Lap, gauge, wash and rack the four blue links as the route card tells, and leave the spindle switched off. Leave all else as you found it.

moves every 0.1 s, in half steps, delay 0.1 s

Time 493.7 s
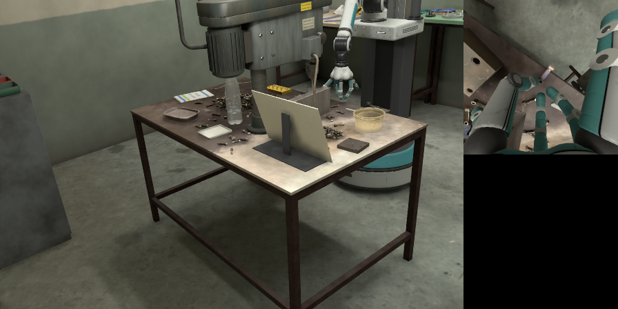C525 R619672762500600500532500405020t500481647i613463629m511514647r490514647l387463629e656539827

hold
R501506502
R501514502500498500500
R501522502
R501526502
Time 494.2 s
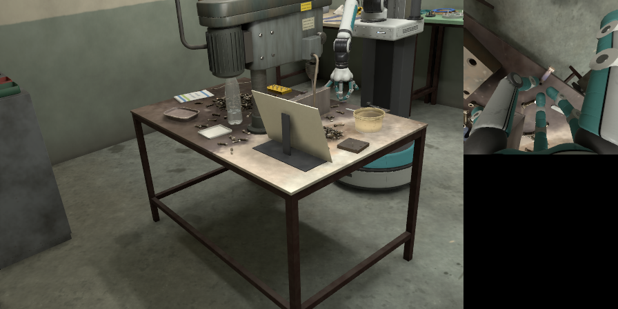C525 R619674762500600500533500406020t500481647i613463629m511514647r490514647l387463629e656540826

R499522503
R499514503
hold
hold
Rt500502500m499499500r501499500
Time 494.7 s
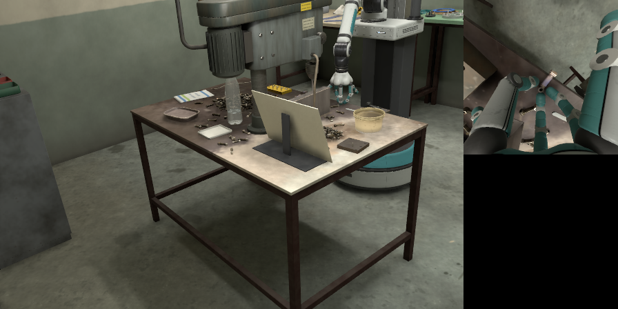C525 R619679762500600500533500406020t500481647i613463629m511514647r490514647l387463629e655544825

Rt500505500m497496500r503496500
hold
Rt500505500m497496500r503496500
Rt500505500m497496500r503496500
Rt500505500m497496500r503496500
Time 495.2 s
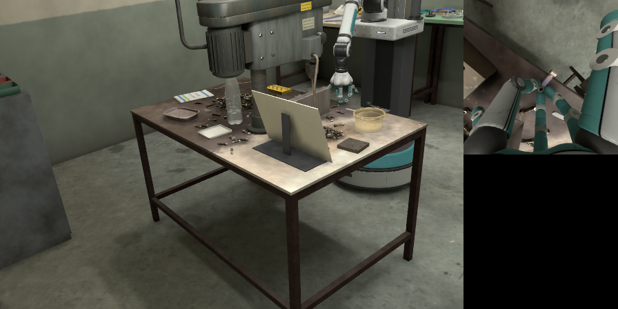C525 R619678762500600500533500406010t500487647i613463629m508510647r492510647l387463629e655544825

Rt500502499m498498499r501498499
R501502504t500506496i497501503m496496496r504495496l502501502
Rt500510493i494502505m494493494r506492494l505502505
Rt500511493i494502505m494492494r506492494l507503506
Ri494502505l507502506
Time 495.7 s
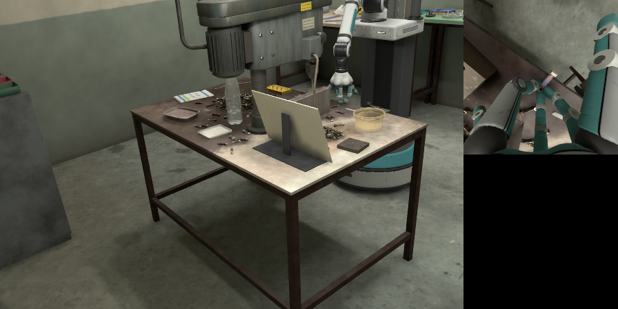C525 R619679762500600500533500406007t500488646i609464632m507509646r493509647l390464632e655544825

Ri494502505l506502505
Ri494502505l506502505
Ri494502504
Ri494502504
Ri494502504l502501501
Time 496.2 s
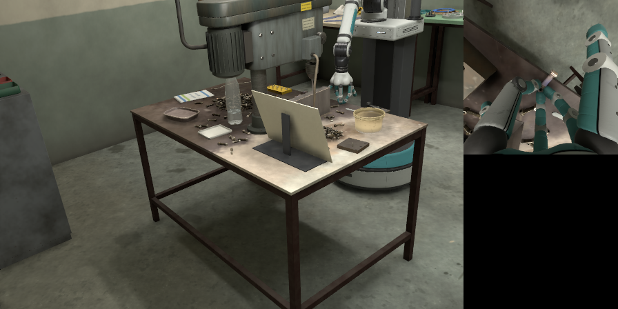C525 R619679762500600500533500406006t500489646i600467639m507509646r493509646l399467639e655544825

Ri493502504
hold
Rl504501502
Ri497501502m495492495l505501503
hold
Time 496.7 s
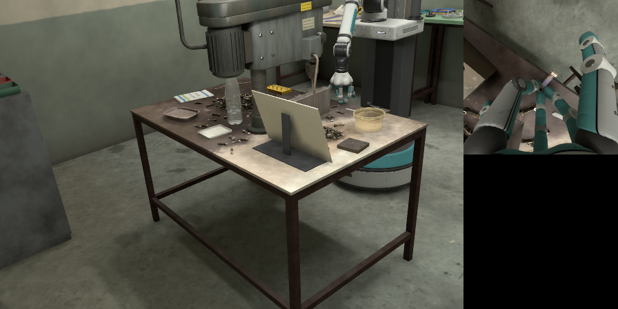C525 R619679762500600500533500406006t500489646i593470643m507509646r493509646l402469641e655544825

Ri497501501l504501502
Ri499500500
hold
Ri499501500l503501501
hold
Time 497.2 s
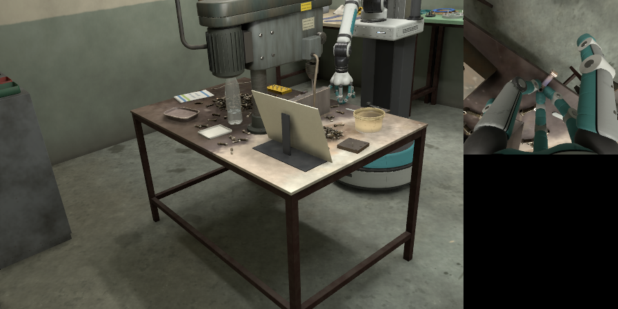C525 R619679762500600500533500406006t500489646i590470645m507509646r493509646l407470644e655544825

R501496504l503501501
R501486504
R505468502
R513446506
R523428513
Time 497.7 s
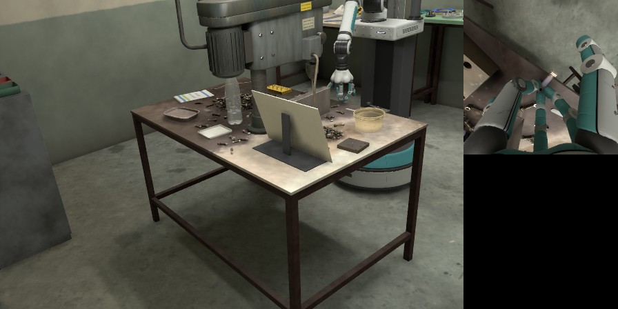C525 R620674762500600500533500406007t500489646i589471645m507509646r493509646l411471645e656541826

R534416520500502500500
R544410523
R549408526500502500500
R549406526499502498500
R549406526499504498500
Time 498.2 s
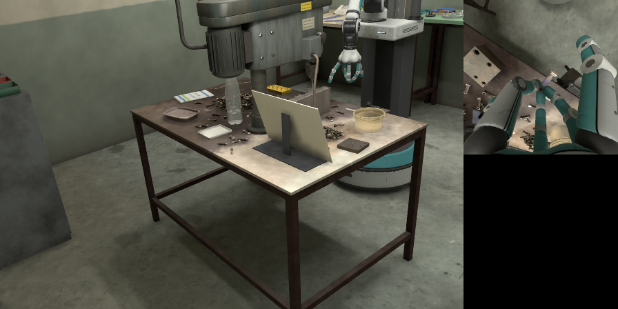C525 R631651768499600499532500405007t500489646i589471645m507509646r494509646l411471645e664522835

R549410526
R546414524502502499500
R537426521502502499500
R527448516
R516470509
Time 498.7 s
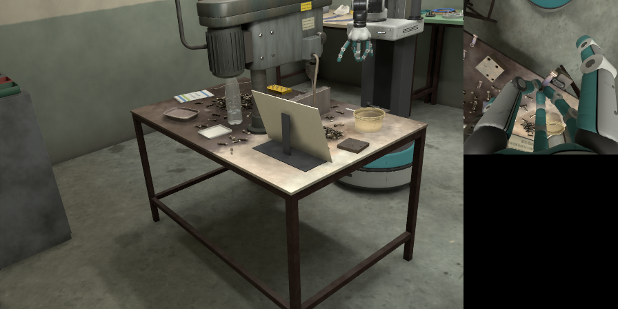C525 R643629773499600499529500404006t500489646i589471645m507509646r494509646l411471645e675507849

R506486504
hold
hold
hold
hold
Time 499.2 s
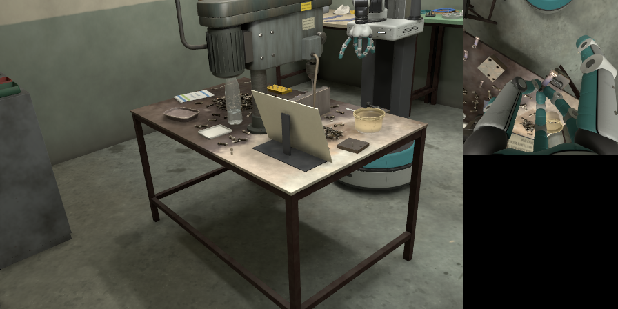C525 R644626774500600500529500404007t500489646i589471645m507509646r494509646l411471645e676505852

hold
B501501500
B503503500
B508509500
B513515501
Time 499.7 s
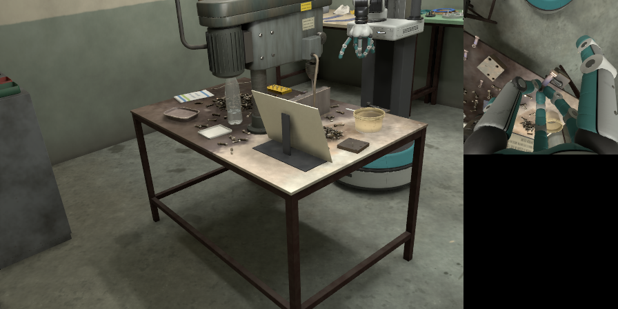C525 R644626773500600500529500404007t500489646i589471645m507509646r494509646l411471645e676505851

B518522501
B523528502
B528533502
B532537502
B535541502
